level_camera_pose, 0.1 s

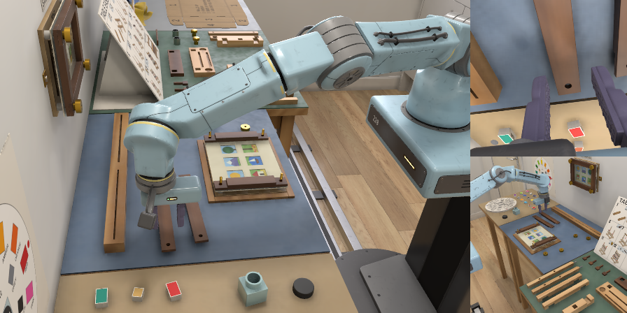R -108 595 648, 0 100 0, 98 0 20, 35. Base. Camera 640, 3 56 83, 100 -6 0
R473649412500600500598500520035 B500500500

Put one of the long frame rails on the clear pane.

R473653412499600500598501521035
